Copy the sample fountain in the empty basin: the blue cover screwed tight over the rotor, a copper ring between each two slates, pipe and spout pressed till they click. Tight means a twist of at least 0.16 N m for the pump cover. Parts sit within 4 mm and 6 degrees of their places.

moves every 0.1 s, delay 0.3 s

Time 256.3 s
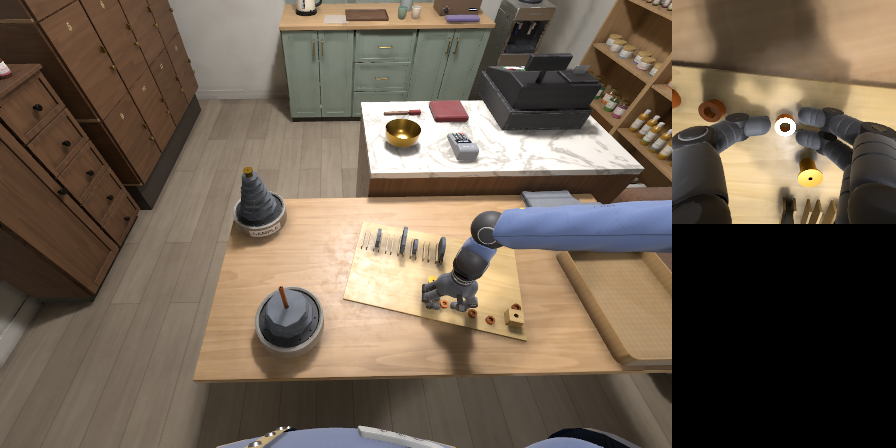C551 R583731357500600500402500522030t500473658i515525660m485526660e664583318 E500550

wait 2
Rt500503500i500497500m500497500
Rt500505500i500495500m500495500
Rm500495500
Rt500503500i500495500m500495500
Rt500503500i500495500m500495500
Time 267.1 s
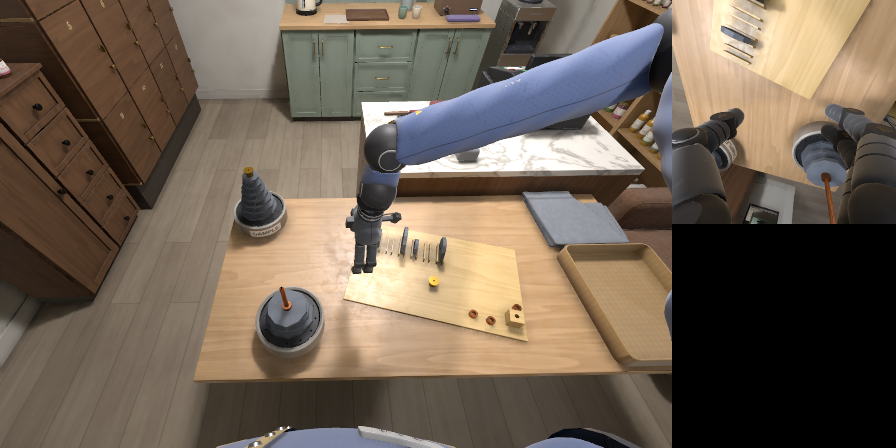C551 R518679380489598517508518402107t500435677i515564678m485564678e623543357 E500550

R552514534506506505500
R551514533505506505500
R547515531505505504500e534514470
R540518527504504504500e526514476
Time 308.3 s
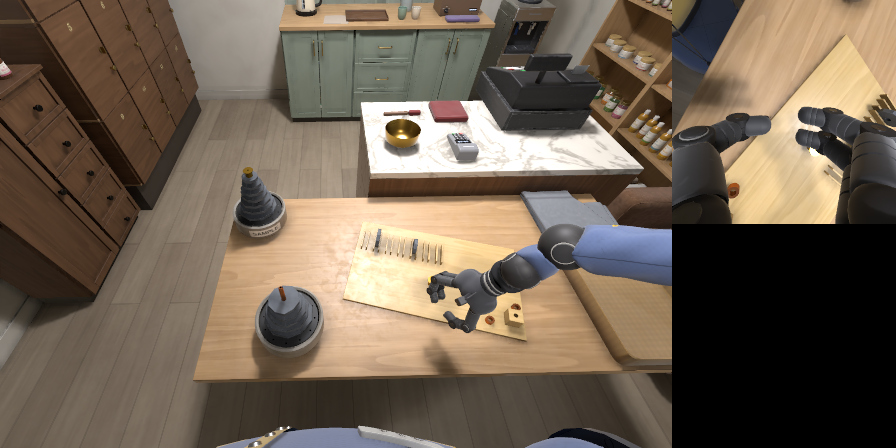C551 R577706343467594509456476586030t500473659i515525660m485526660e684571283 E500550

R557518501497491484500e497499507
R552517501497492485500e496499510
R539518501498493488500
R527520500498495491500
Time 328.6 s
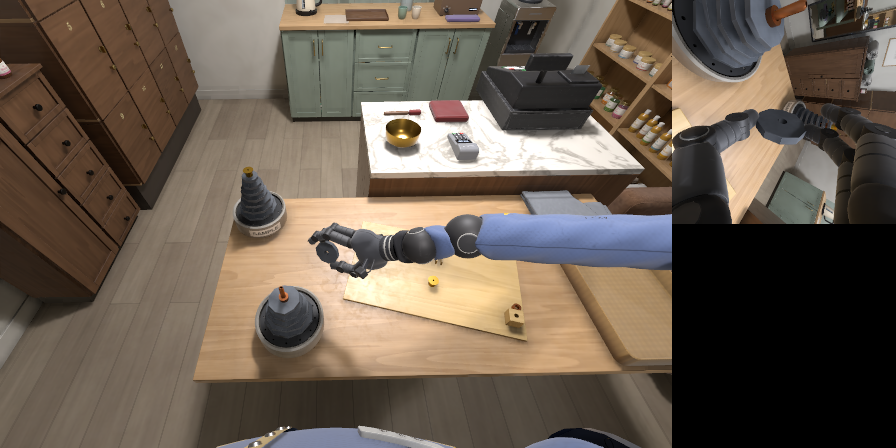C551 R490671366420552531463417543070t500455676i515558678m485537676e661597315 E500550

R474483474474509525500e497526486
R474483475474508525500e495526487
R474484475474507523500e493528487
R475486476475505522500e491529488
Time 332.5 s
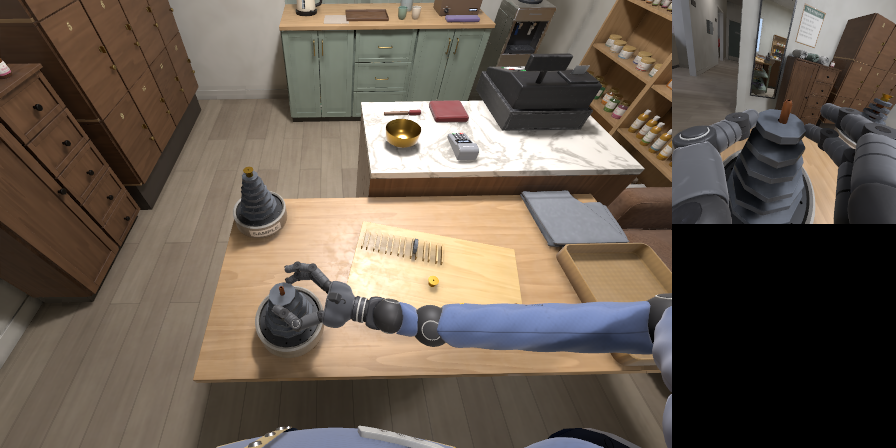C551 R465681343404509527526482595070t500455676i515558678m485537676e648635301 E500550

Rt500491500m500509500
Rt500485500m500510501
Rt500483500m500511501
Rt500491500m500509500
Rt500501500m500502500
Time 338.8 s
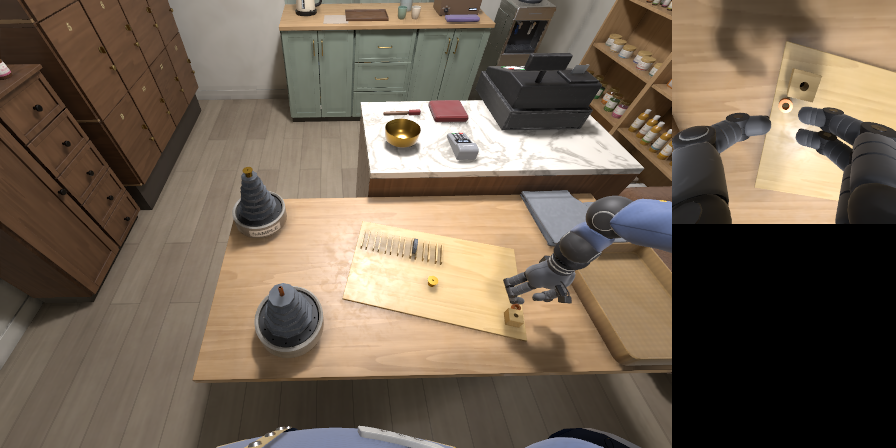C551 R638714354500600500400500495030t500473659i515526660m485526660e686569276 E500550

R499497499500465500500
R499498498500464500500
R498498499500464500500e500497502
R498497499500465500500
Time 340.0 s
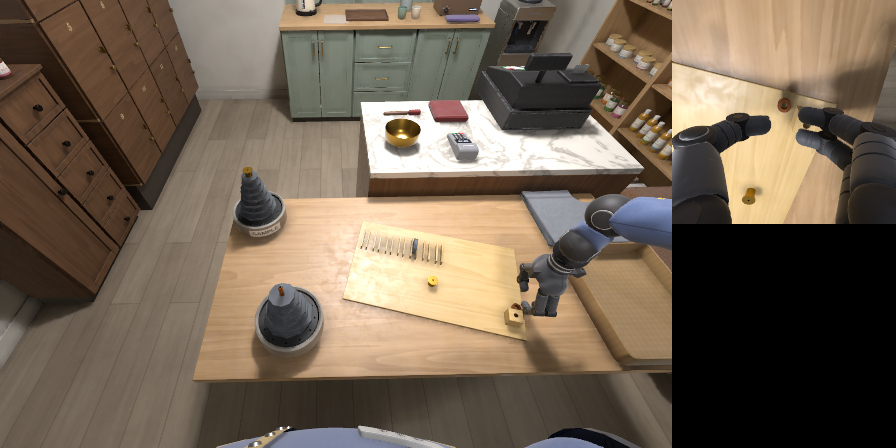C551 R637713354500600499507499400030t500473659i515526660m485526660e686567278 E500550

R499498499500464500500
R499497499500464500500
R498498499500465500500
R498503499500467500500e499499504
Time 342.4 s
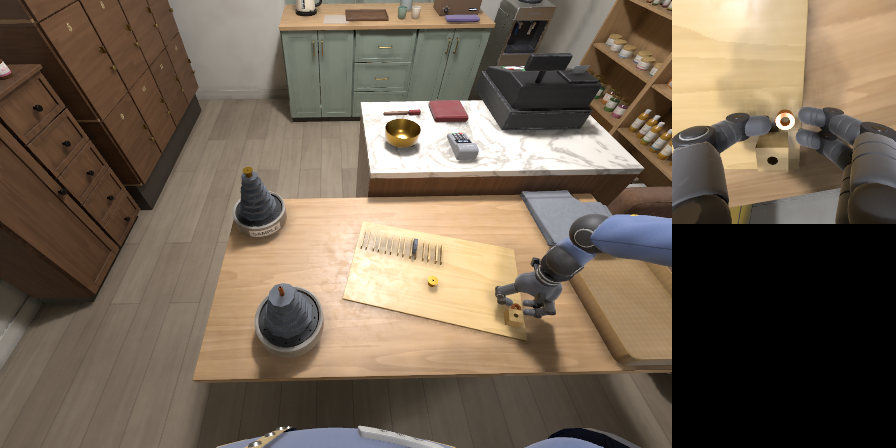C551 R637728354500600500595500468030t500473659i515526660m485526660e683570286 E500550

R499503499
R499503499
R499504499
R499498499
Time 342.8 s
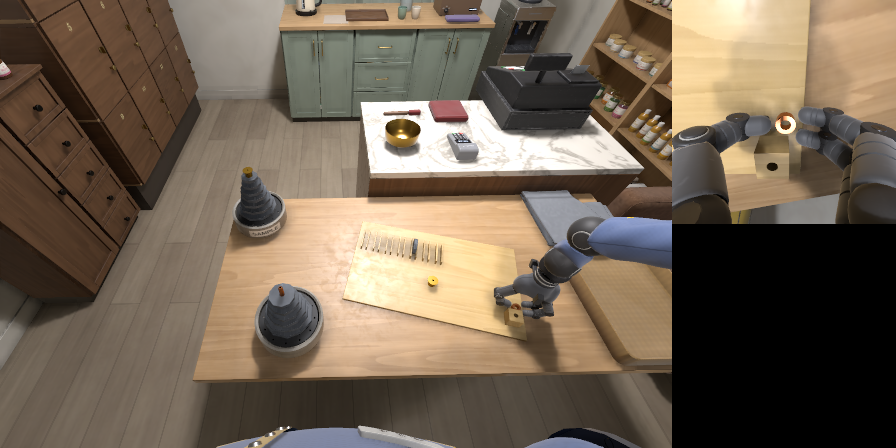C551 R637731354500600500595500468030t500473659i515526660m485526660e682571287 E500550

Rm500500501
hold
hold
hold
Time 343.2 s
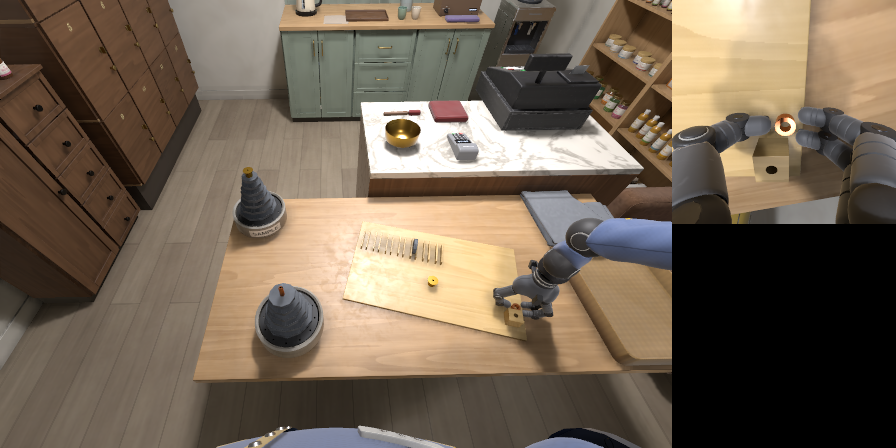C551 R637731354500600500595500468030t500473658i515526660m485526660e683571287 E500550

hold
Rt500505500i500495500m500495500
hold
Ri500495500m500495500
Rt500503500i500495500m500495500
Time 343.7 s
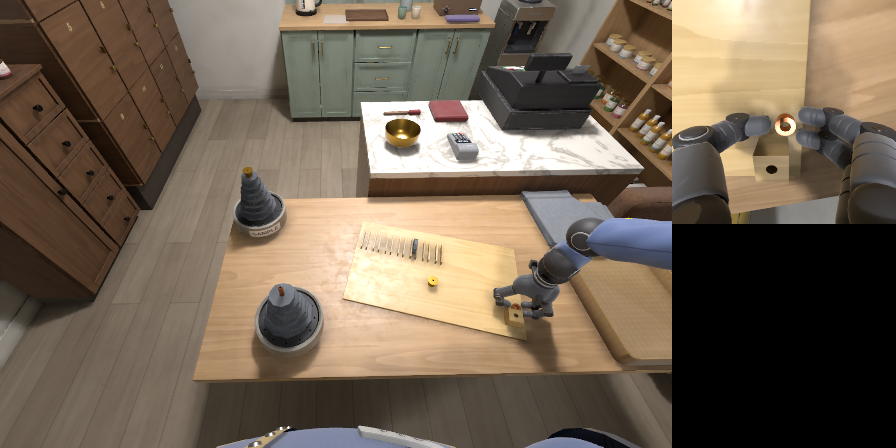C551 R637731354500600500595500468029t500474659i515525660m485525660e683571287 E500550

Ri500495500m500495500
Rt500503500i500495500m500495500
Rt500503500i500495500m500495500
Rt500499500i500495500m500501500
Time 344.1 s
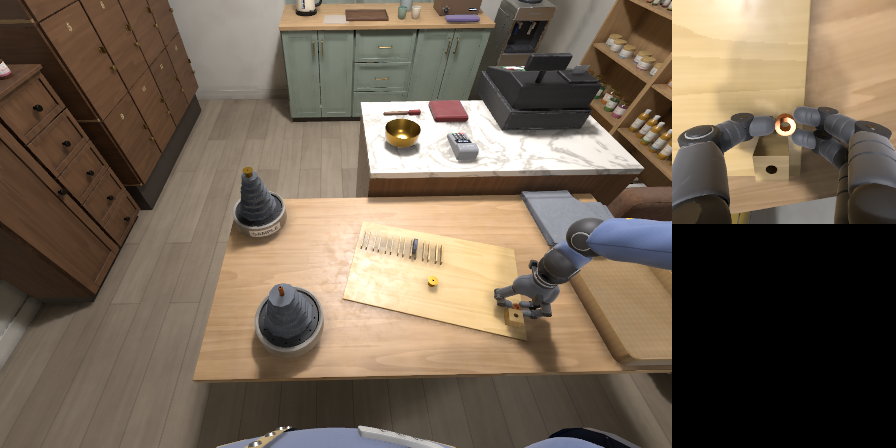C551 R637731354500600500595500468018t500479659i515518660m485519660e683571286 E500550

Rt500500499i500499499m500499499
Rt500503497i500498498m500498498
Rt500503498i500500499
Rm500498499
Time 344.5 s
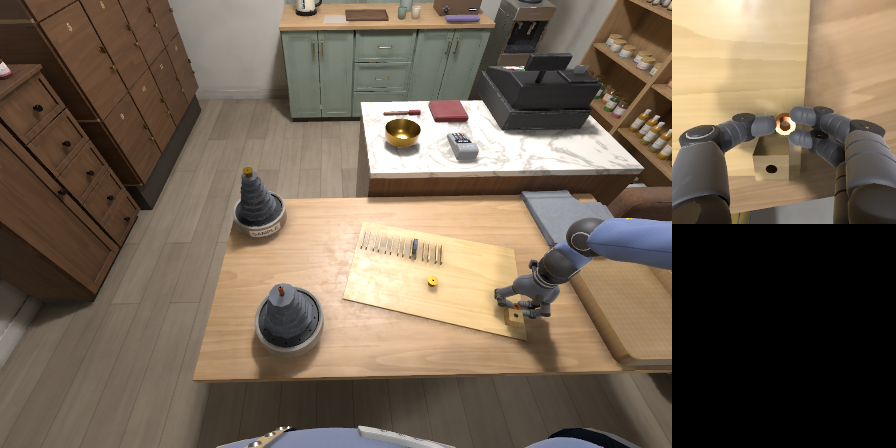C551 R637731354500600500595500468015t500478659i515515661m485517660e683571286 E500550

Ri500499499
hold
Rt500503499i500497499m500497499
R499495499
R499488499
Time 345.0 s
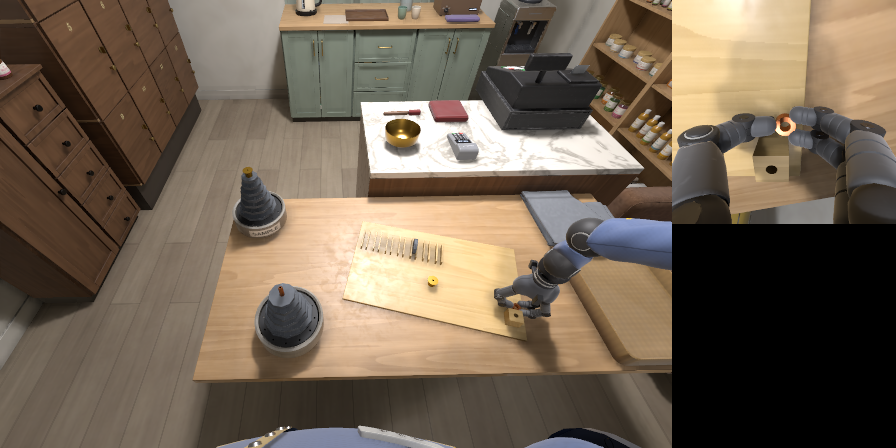C551 R637731354500600500595500468014t500480658i515516660m485517659e683571286 E500550

R497478499t500504499m500497499
R492465499500501500500
R484456498500502500500m500496499
R469455497499505500500i500496498
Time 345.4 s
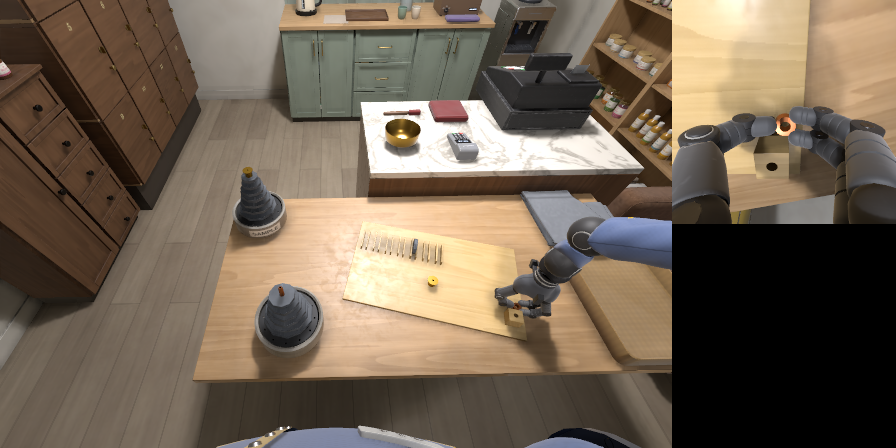C551 R637726354500600500595500468013t500480658i515515660m485516660e683570284 E500550

R455460497499507499500e496492513
R443470496499508499500e491495525
R437478496499509500500m500496498e488499531
R435482495499509500500e484504536
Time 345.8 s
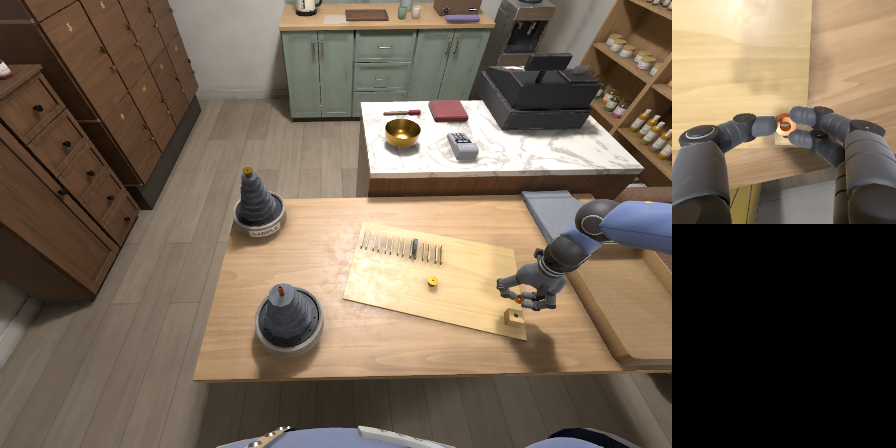C551 R628711354500600500593500463013t500481658i515515660m485516660e684565284 E500550

R435483495499509500500e481503540
R435483494500510500500e478502542
R435483494500510501500
R435483494499509501500
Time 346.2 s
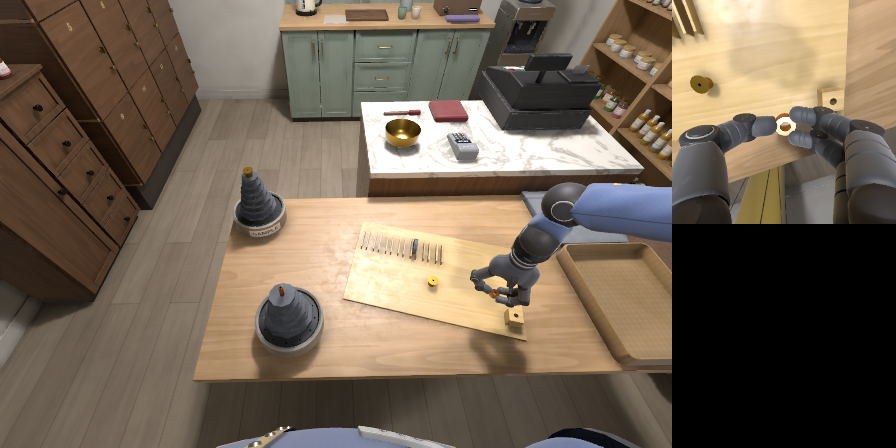C551 R599701352501600500587500450013t500481658i515515660m485516660e678565298 E500550

R436483494499509500500
R436483495499509500500e463501549
R436483495500510500500e459499549
R436483495500510500500e457500547
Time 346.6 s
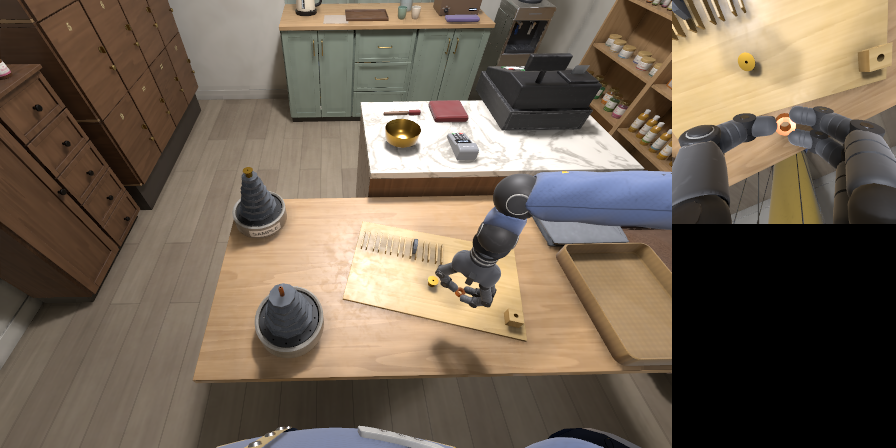C551 R576695350500600500580500440013t500481658i515515660m485516660e666567318 E500550

R436483494500509500500e451502546
R436483494499509500500e449501544
R436483494499510500500e446499542
R436483494500510500500e445498539
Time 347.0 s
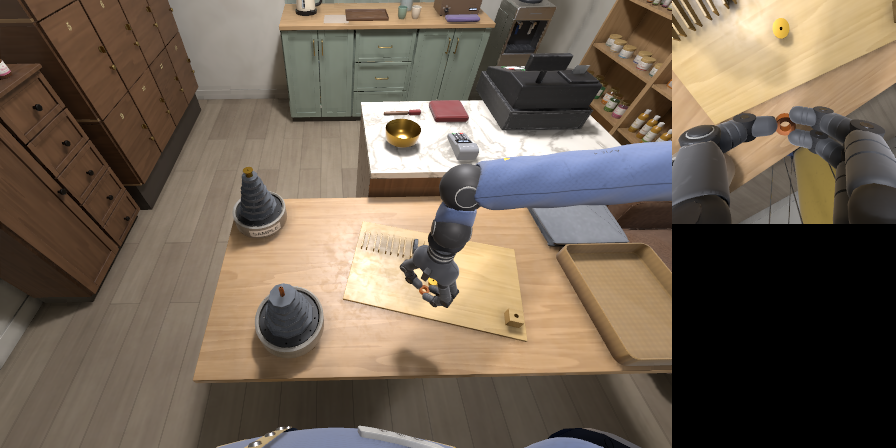C551 R550689349500600501570500429013t500481658i515515660m485516660e646567340 E500550

R435483494500509500500e442498536
R436483494500509500500e441498532
R436483495500509500500e440495529
R439484494500509500500e439484526
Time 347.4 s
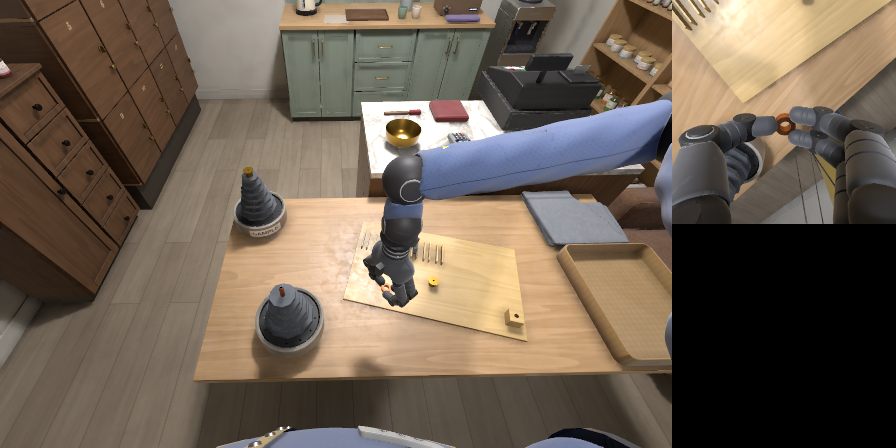C551 R520681346501600500558500419013t500481658i515515660m485516660e621566358 E500550

R441483495500509501500e439475521
R440483495500509501500e439477518
R440484494500508500500e436468515
R443485494500508500500e433453510
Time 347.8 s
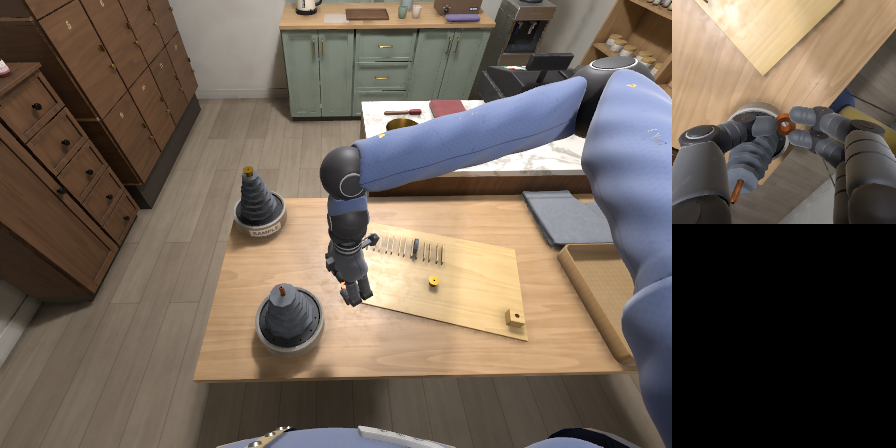C551 R498675345501600500548500412013t500481658i515515660m485516660e593559370 E500550

R445483496500508501500e440455505
R454492495499507501500e450469500
R464495497500505501500e464479499
R479503498500503501500e479494499
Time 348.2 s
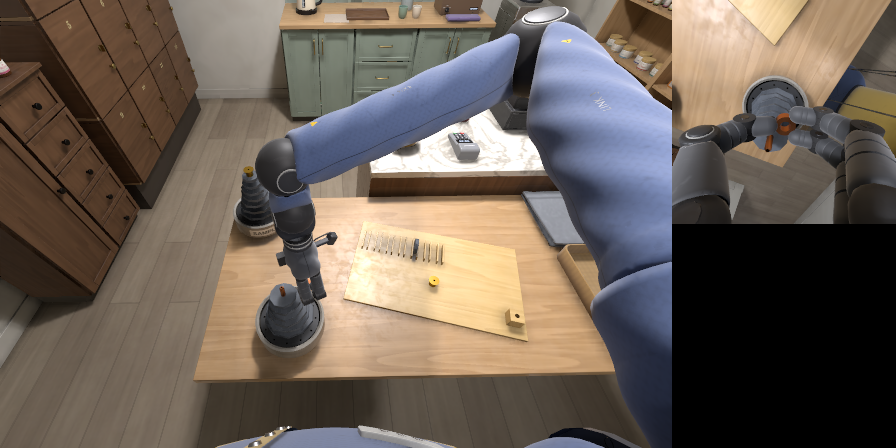C551 R474669343501600500537500407013t500481658i515515660m485516660e564543375 E500550

R491508499
R498507499
R500502499
hold
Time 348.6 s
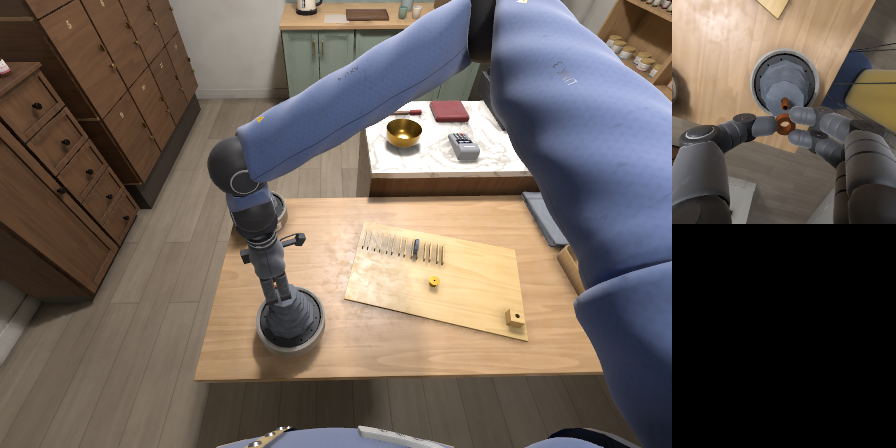C551 R461668343501600500530500405013t500481658i515515660m485516660e553538375 E500550

hold
hold
R500500500
R503501500
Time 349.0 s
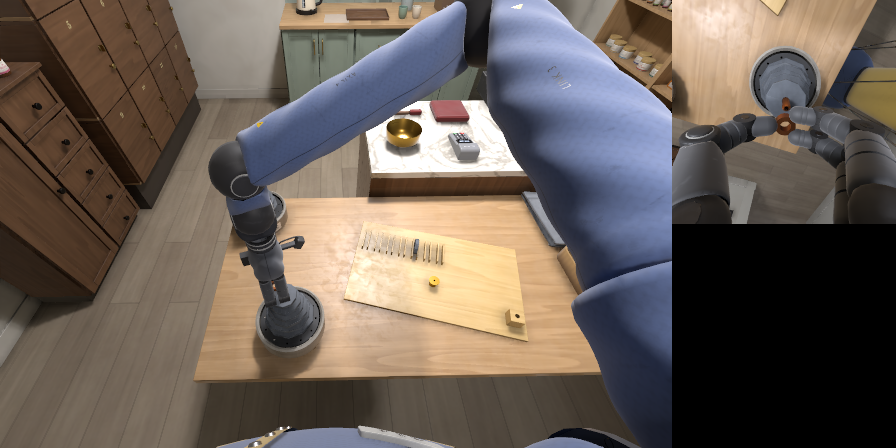C551 R461670343500600500530500405013t500481658i515515660m485516660e553539375 E500550

R504502500
R504501500
R504501500
R504501500
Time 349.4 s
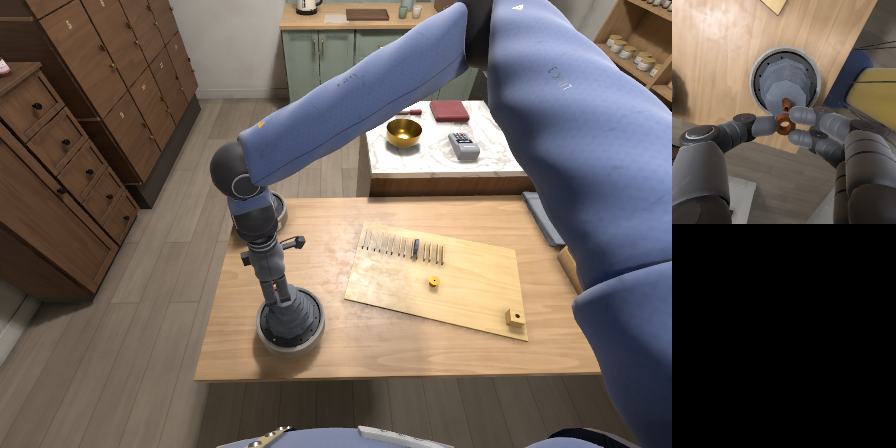C551 R462670343500600500530500405013t500481658i515515660m485516660e554539375 E500550

R503502500
R501503500t500503499m500495497
R500504499
R499504499
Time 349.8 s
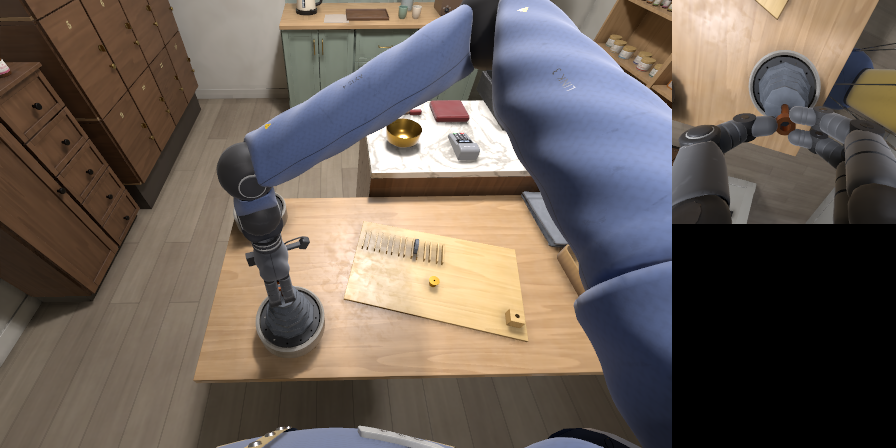C551 R464671343500600500530500405013t500481658i515515660m485516660e556540375 E500550

R499504499
R499504499
R499504499
R499504499
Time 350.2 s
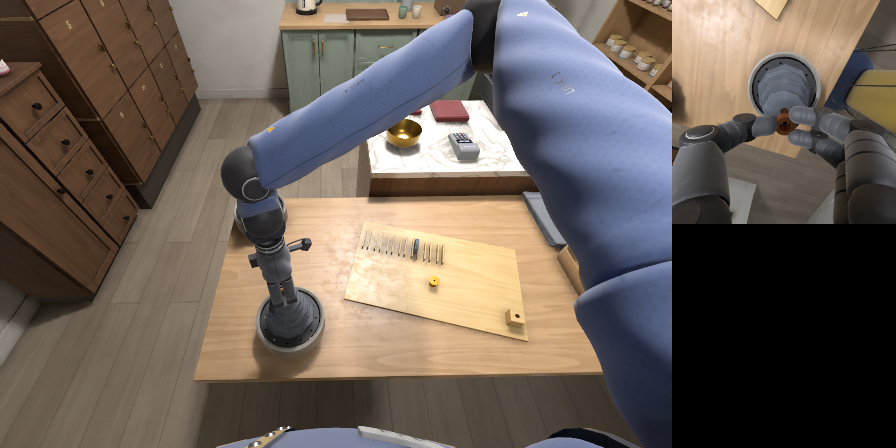C551 R464674344500600500530500405013t500480658i515515660m485516660e556542375 E500550

R499503499
hold
hold
hold
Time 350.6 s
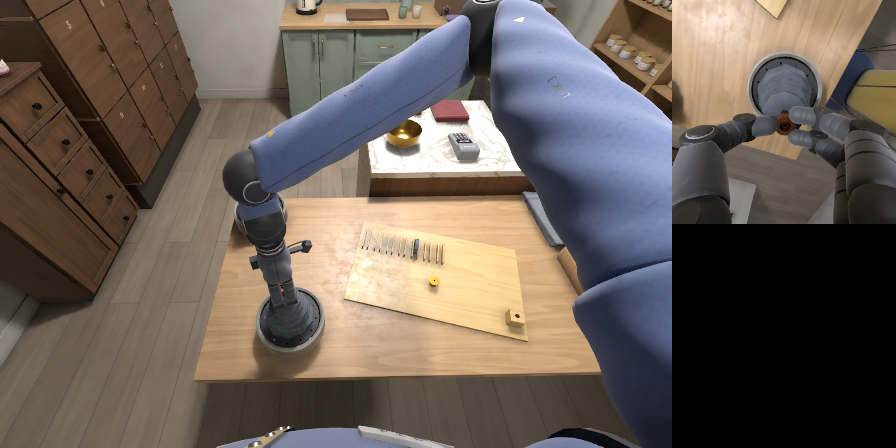C551 R465676344500600500530500405013t500480658i515515660m485516660e556543375 E500550

R499506499
R499512499
R499513498
R499510499
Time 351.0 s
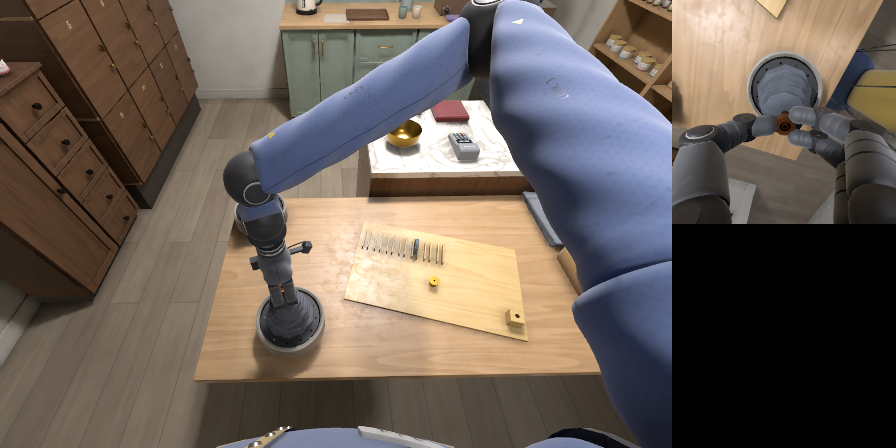C551 R464677344500600500530500405013t500480658i515515660m485516660e556544375 E500550

R499505499
R499501499
hold
hold
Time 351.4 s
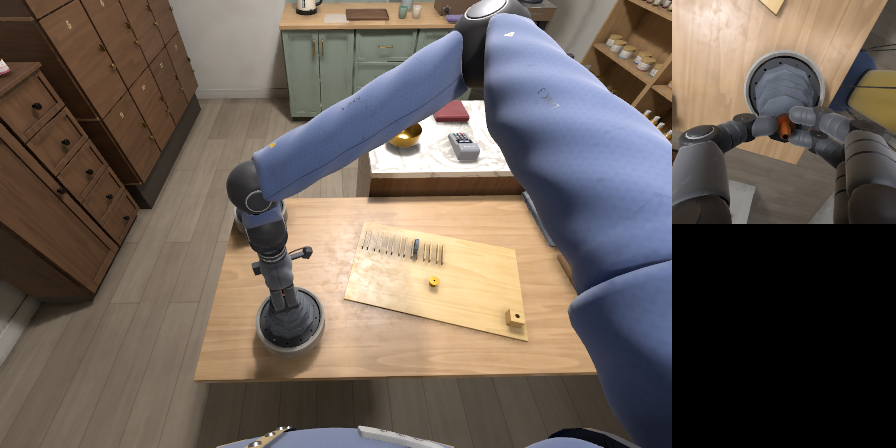C551 R465681344500600500530500405013t500480658i515515660m485516660e555548375 E500550

Rt500501500i500498499m500498499
R499498499t500501500i500499500m500499500
R499497499t500499500i500502500m500502500
R499496499t500497500i500503500m500503500
R498490499t500496500i500504500m500504500
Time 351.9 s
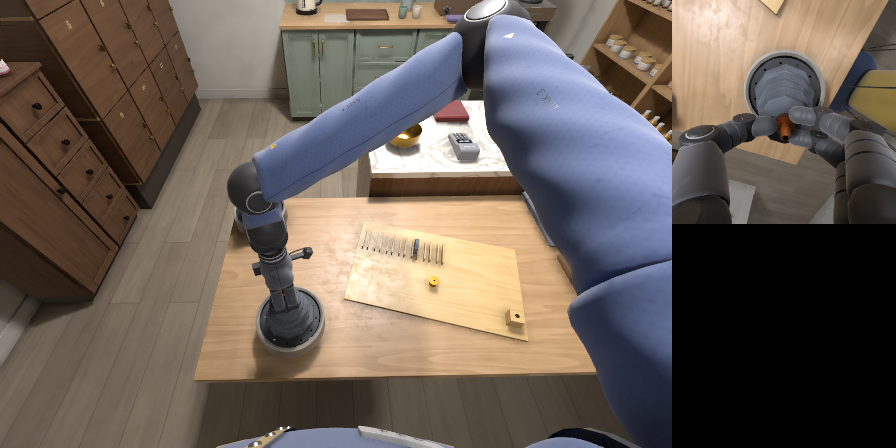C551 R465681344500600500530500405013t500480659i515515660m485516660e555548376 E500550

R498482498t500492500i500510500m500509500e501486499
R499470498t500486502i500517500m500516500e503476498
R502463500t500484508i500523512m500522512
R515471508501502500500t500475517i500524517m500524517
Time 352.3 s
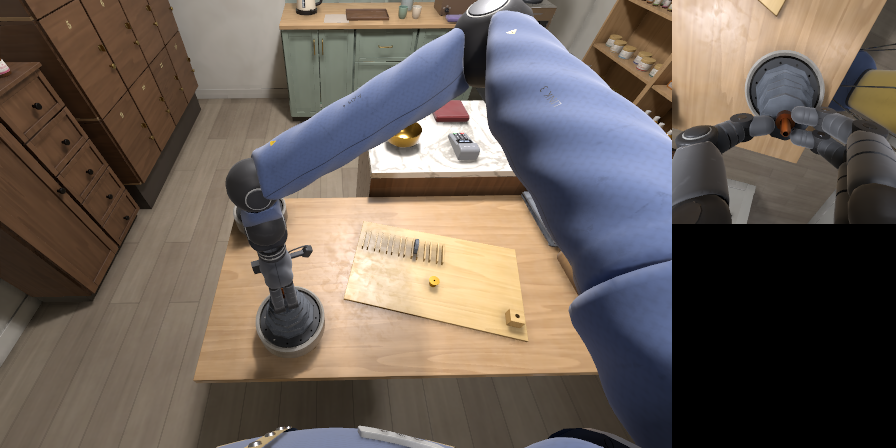C551 R464677343500600500530500405023t500475659i515520660m485521660e556544375 E500550

R531486517501504501500i500516513m500516513
R544504525502504501500i500509506m500509506
R549514528502504501500t500496503i500505503m500505503e559507495
R551519528502505502500e558510491
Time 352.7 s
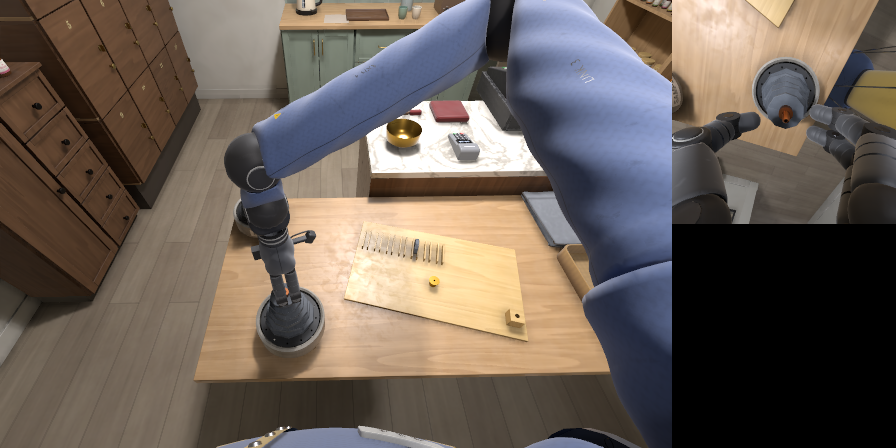C551 R474667349499600501527502404078t500448675i515548676m485548676e566536375 E500550

R549519528503505502500
R549520526503504502500
R549518527503504502500
R550519528503505502500e556513481
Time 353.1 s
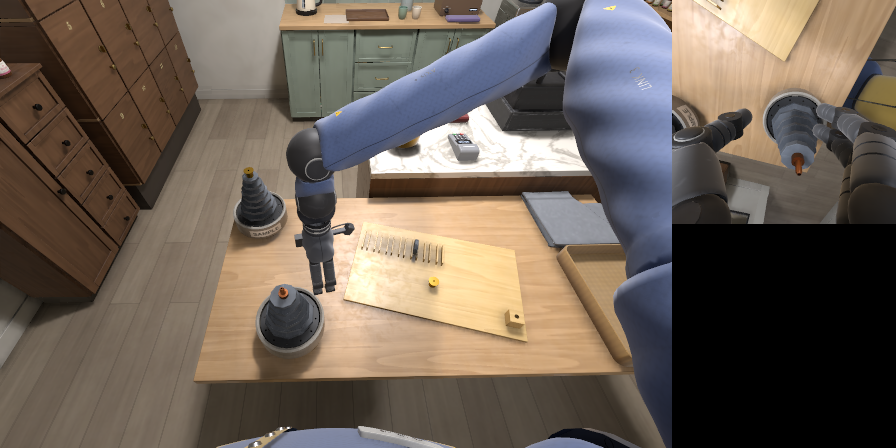C551 R492674359497600504521505402084t500446677i515553678m485553678e589539370 E500550

R550519528503505502500e554510479
R550519529503505502500
R550519528503505502500
R550519527503505502500
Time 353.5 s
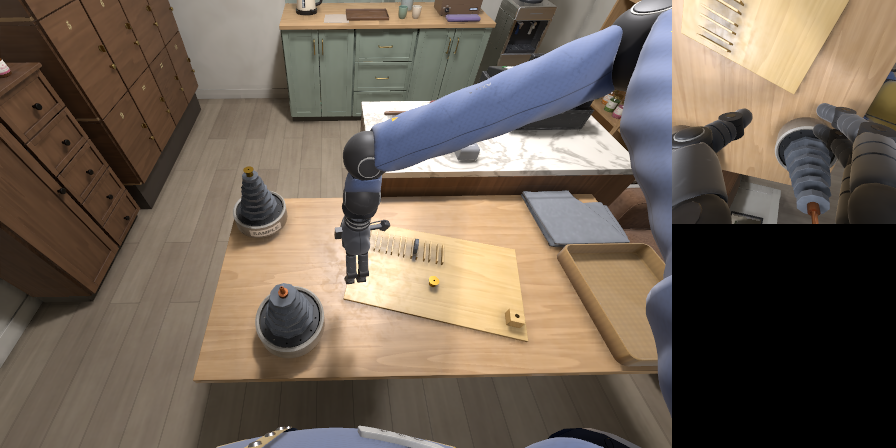C551 R513683371494599508515509401084t500446677i515553678m485553678e612544363 E500550

R550518528503504502500e544512474
R550518528502504502500e540511474
R549518527502505503500e538511474
R550519527503505503500
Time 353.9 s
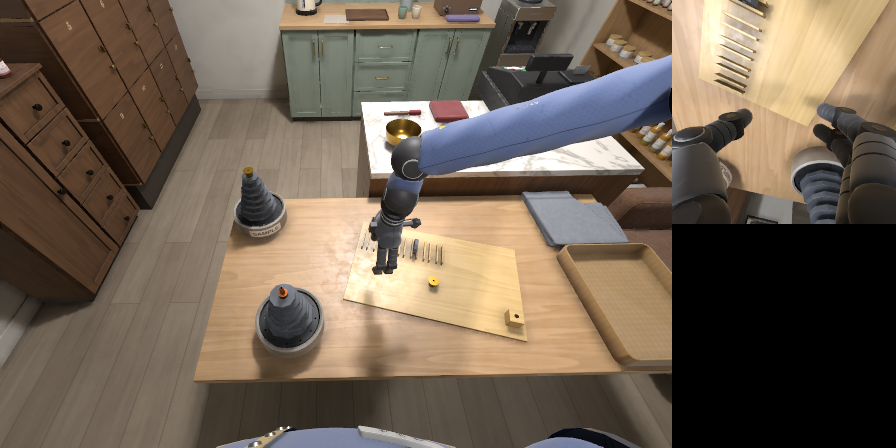C551 R534692383492599512508512401084t500446677i515553678m485553678e631550352 E500550

R550518527503505502500
R546516525503504502500
R540515523503504502500
R531516517e518523482
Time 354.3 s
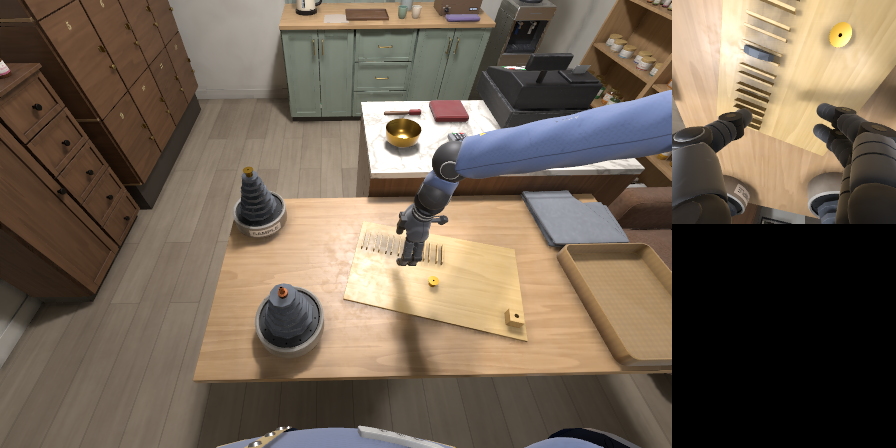C551 R555700395489598515500515401084t500446677i515553678m485553678e645554341 E500550

R521516512502502501500
R511515506
R503511503
hold
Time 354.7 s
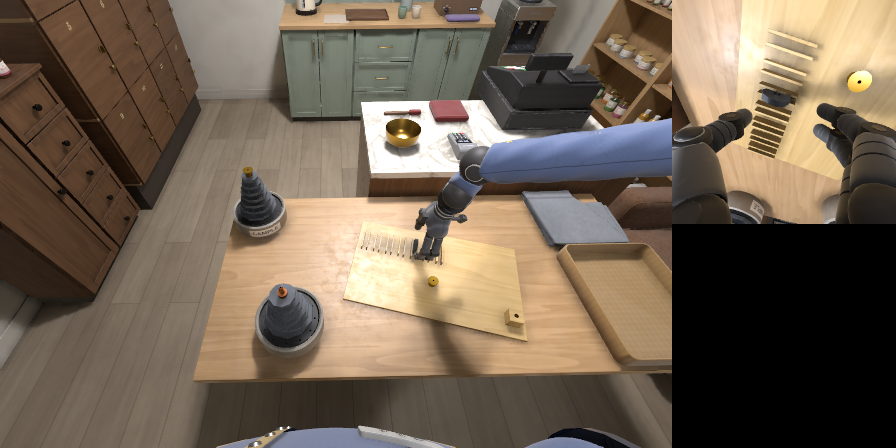C551 R569707403487598517496517402084t500446677i515553678m485553678e652562334 E500550

hold
R499498498
R499499498
R499500499
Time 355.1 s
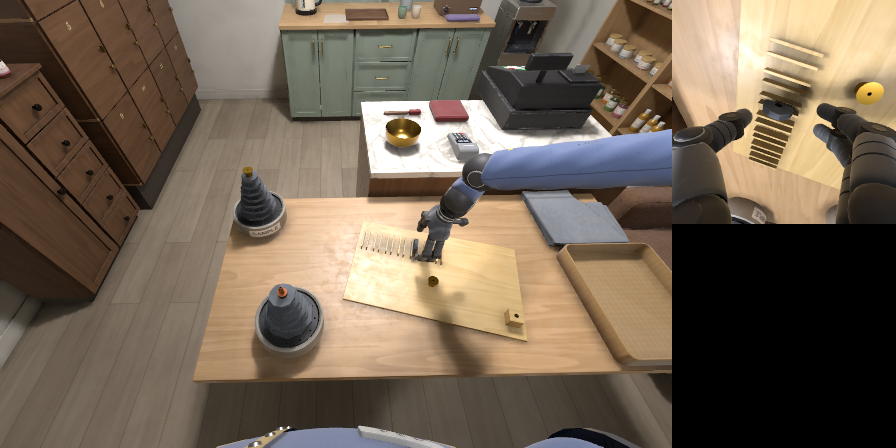C551 R570711404487597518496518402084t500446677i515553678m485553678e653564334 E500550

R498506500
R498514500
R499521501
R500523502500500500500
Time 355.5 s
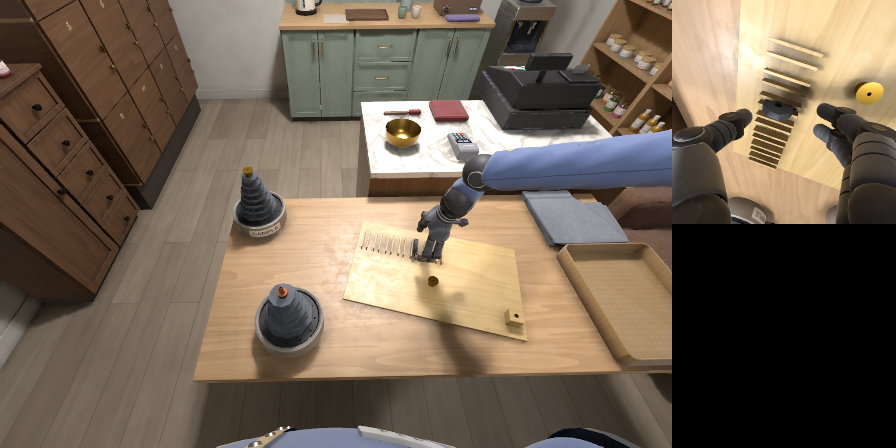C551 R570712404487597518496518402084t500446677i515553678m485553678e652565334 E500550

R499518498
R498511494
R497503491
R497500490
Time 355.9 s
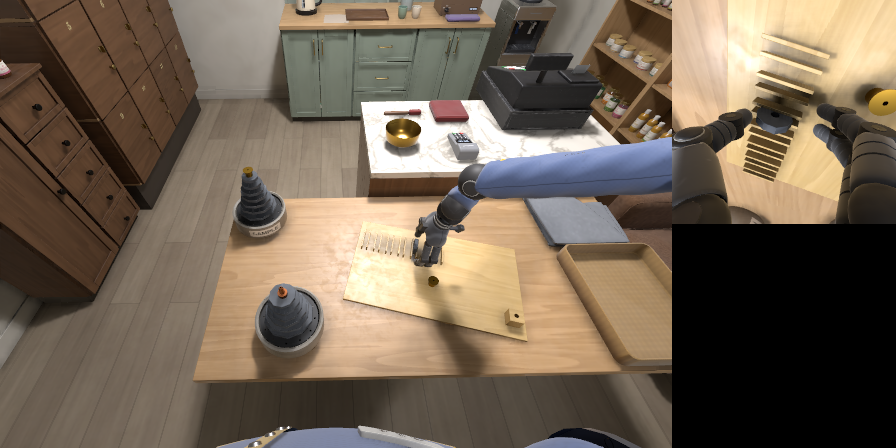C551 R570721404487598517496517402084t500446677i515553678m485553678e650570336 E500550

R497499494
R498499497
hold
hold
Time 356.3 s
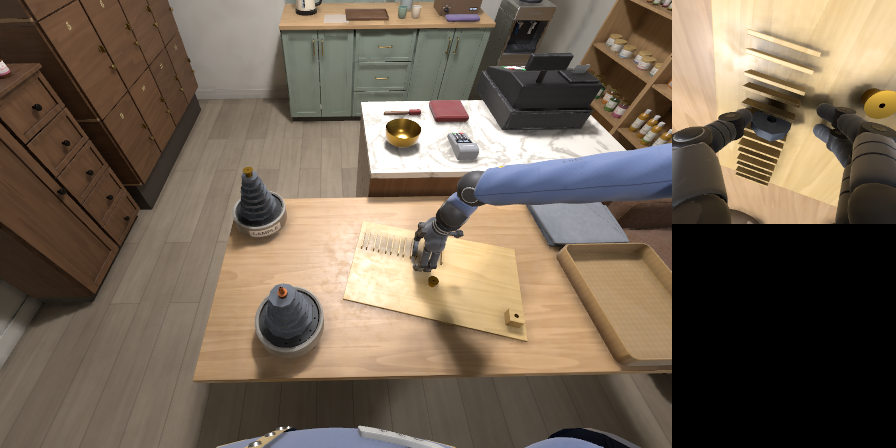C551 R569722402487597518496518402085t500446677i515553678m485553678e651571335 E500550

Rm500490500
Rt500513499m500492501
Rt500514499m500488499
Rt500517499m500488499
Rt500513498m500488498
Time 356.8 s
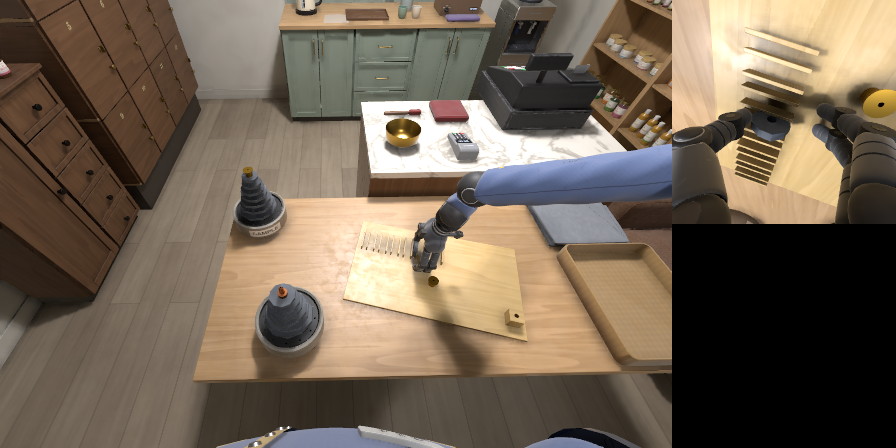C551 R569723402487597518496518402080t500448677i515553678m485547679e651571335 E500550

Rt500507499m500489498
Rt500498500m500489497
Rt500488501m500489497
Rt500483502
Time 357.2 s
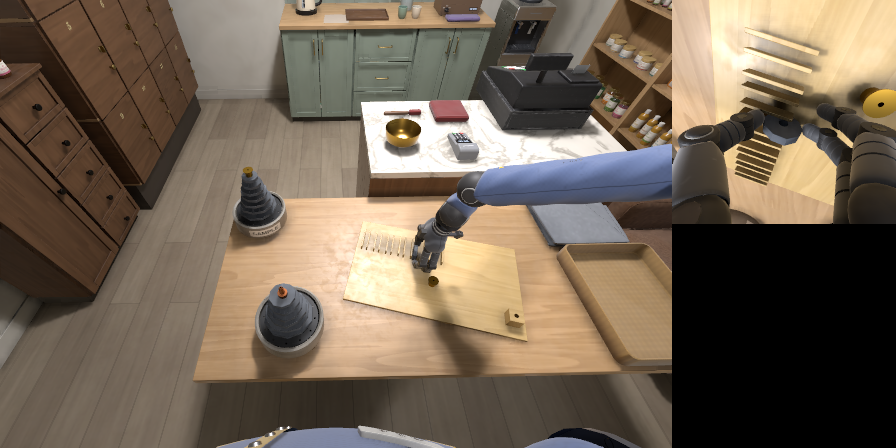C551 R569723402487597518496517402058t500464675i515553678m485536677e651571335 E500550

Rt500483501m500493499
Rt500492500m500496499
Rt500503500
Rt500505500
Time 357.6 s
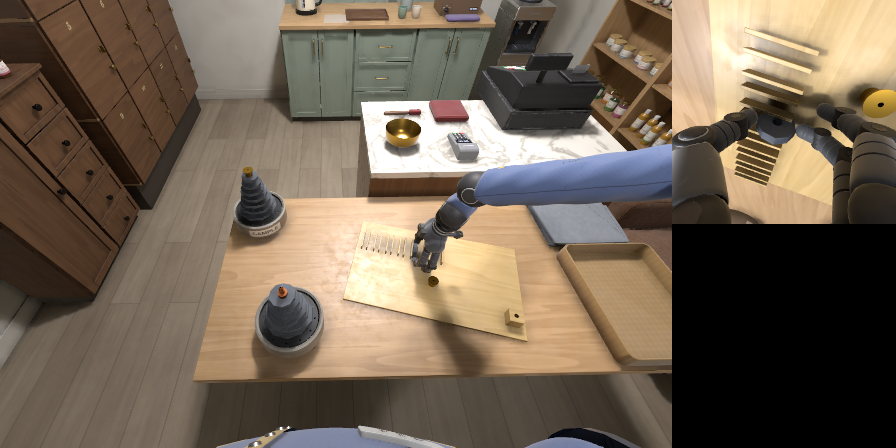C551 R569723402487598518496517402069t500447677i515553678m485525675e651571335 E500550

Rt500512500m500499500
hold
hold
Rt500510499m500496499
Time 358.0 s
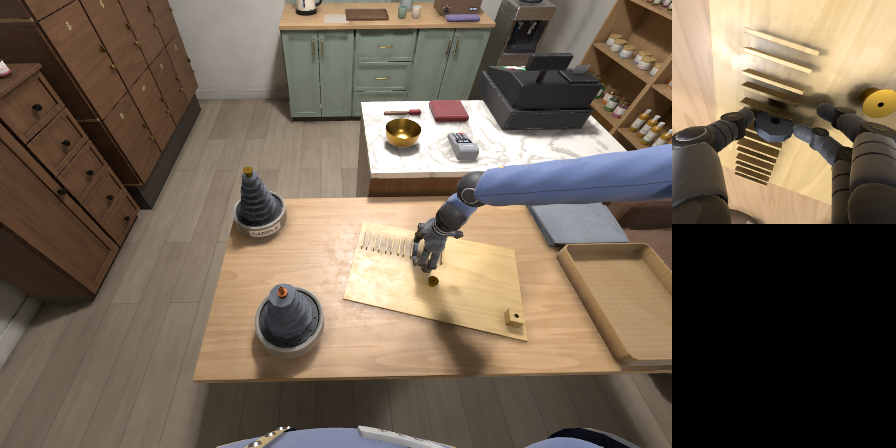C551 R569722402487597518496517402064t500452677i515553678m485524674e651571335 E500550

Rt500513498m500494498
Rt500514497
Rt500514497
Rt500514497
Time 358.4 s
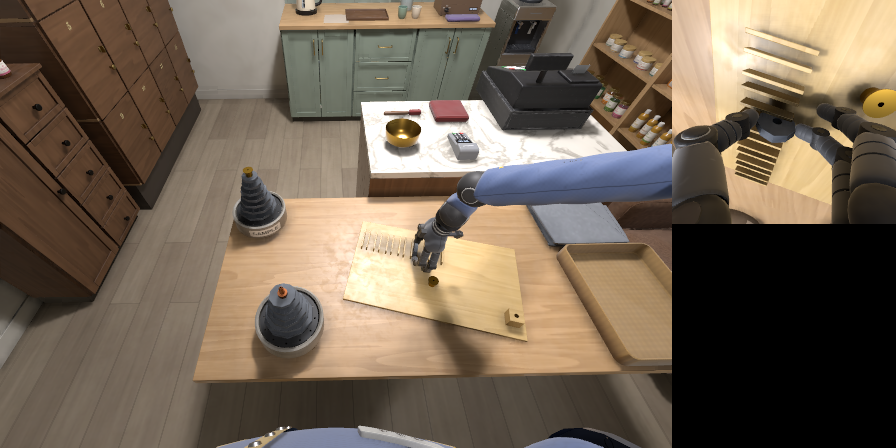C551 R569722402487597518496518402060t500456677i515553678m485525675e651571335 E500550

hold
hold
R500491499
R498482498500501501500e502491499
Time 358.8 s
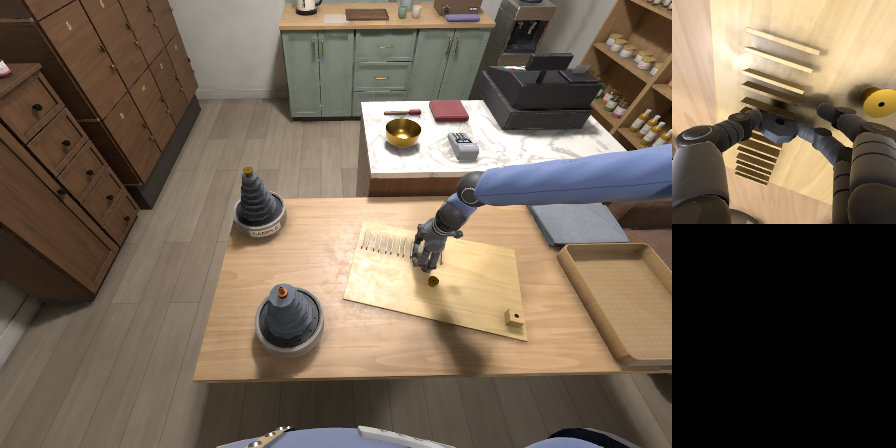C551 R569722402487597518496518402058t500460676i515553678m485529675e651571335 E500550

R492473496499506504500
R485469491499512507500
R476472485498520512500
R469476480496526516500
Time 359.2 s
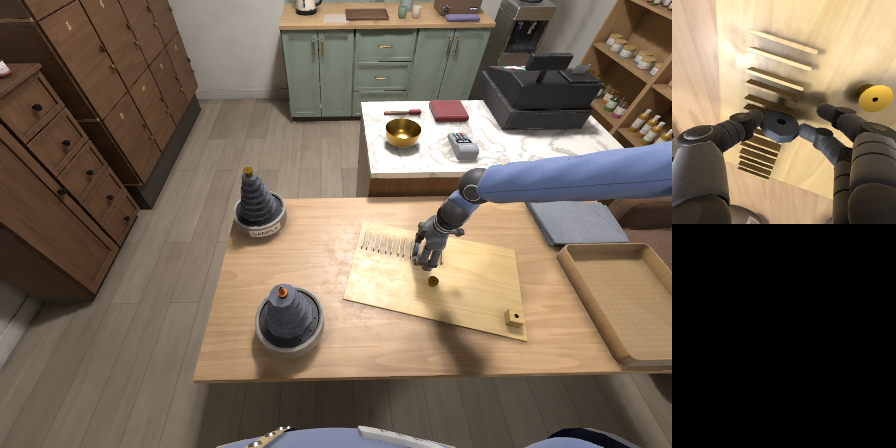C551 R568717401485597518492517402058t500461676i515553678m485530676e652568333 E500550

R465478478494529518500e518510479
R464479479493529519500e515510481
R464479479492528519500e515512480
R464479479491528520500e515513479
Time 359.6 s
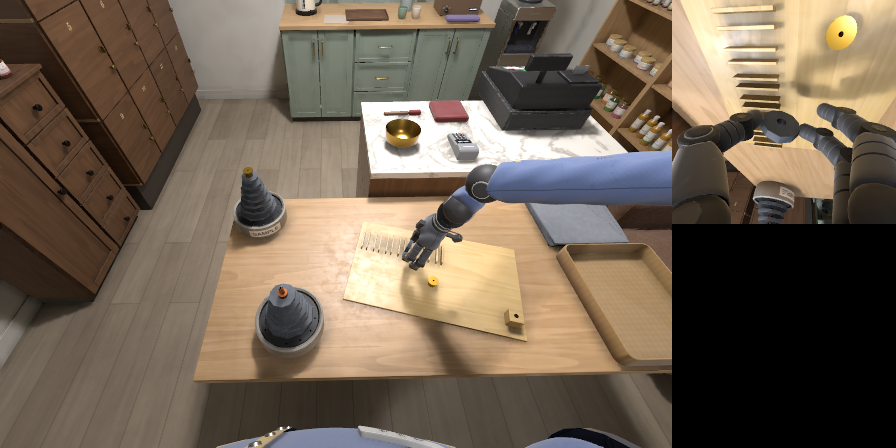C551 R556706394472594521456507410057t500461676i515553678m485530676e659570326 E500550

R464479478490527521500e513513480
R464479478488526521500
R465479479487525521500
R464480478486525521500
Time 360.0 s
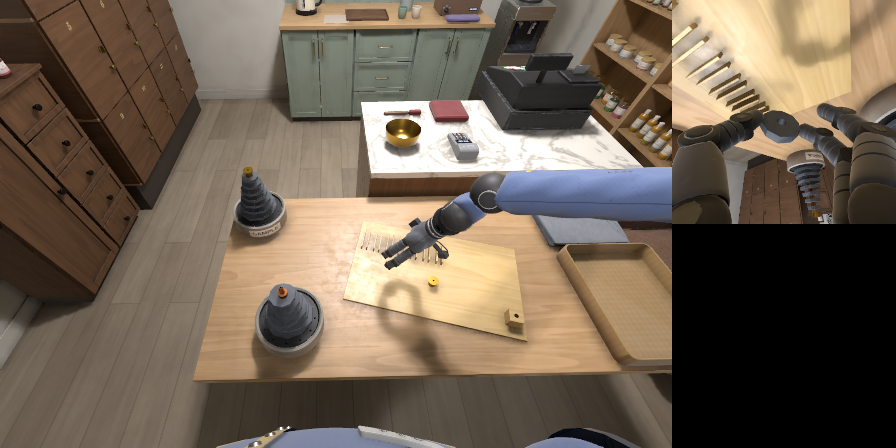C551 R541697386457587524425480437057t500461676i515553678m485530676e664574319 E500550

R464480478485524521500
R464479478484523521500e505514487
R464479479483522521500
R463479478481521522500
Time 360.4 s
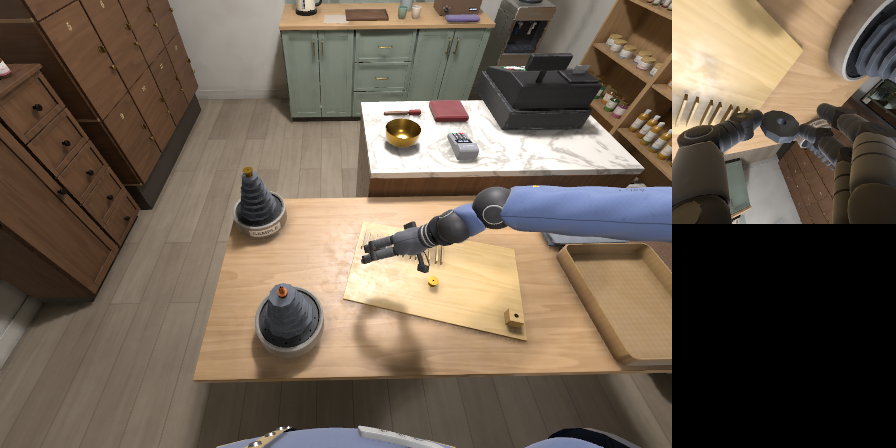C551 R525689377442577527419448474057t500461676i515553678m485530676e667581313 E500550

R463480478481519522500
R464480479480519522500
R464480479479518522500e499518493
R464480478478516522500
